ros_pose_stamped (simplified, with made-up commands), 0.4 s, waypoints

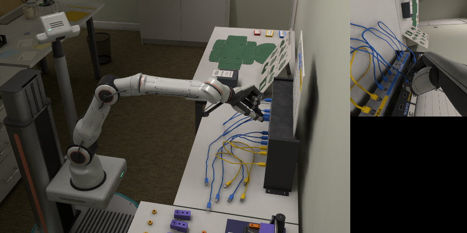R 819 191 197, 77 1 -64, 0 100 1, 0, tips 21 51 177, 23 83 179, 9 62 105, -14 57 94, -30 55 85. Base. Camera 846 -1270 1144, -22 81 -55, 97 24 -3
pose: {position: {x: 0.8195, y: 0.1906, z: 0.1966}, orientation: {x: 0.000, y: 0.905, z: 0.004, w: 0.426}}
gripper: {position: 0.0000}
thumb: {thumb_x: 0.0214, thumb_y: 0.0510, thumb_z: 0.1770}
index: {index_x: 0.0227, index_y: 0.0826, index_z: 0.1788}
middle: {middle_x: 0.0088, middle_y: 0.0617, middle_z: 0.1055}
ring: {ring_x: -0.0141, ring_y: 0.0571, ring_z: 0.0937}
little: {little_x: -0.0305, little_y: 0.0554, little_z: 0.0846}
base: {forward: 0.0000, left: 0.0000, turn_left: 0.000}

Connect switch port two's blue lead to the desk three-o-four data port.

pose: {position: {x: 0.8173, y: 0.1904, z: 0.1962}, orientation: {x: -0.001, y: 0.906, z: 0.001, w: 0.424}}
thumb: {thumb_x: 0.0215, thumb_y: 0.0592, thumb_z: 0.1771}
index: {index_x: 0.0222, index_y: 0.0826, index_z: 0.1788}
middle: {middle_x: 0.0083, middle_y: 0.0619, middle_z: 0.1059}
ring: {ring_x: -0.0143, ring_y: 0.0573, ring_z: 0.0940}
little: {little_x: -0.0302, little_y: 0.0554, little_z: 0.0846}
base: {forward: 0.0001, left: 0.0000, turn_left: 0.000}
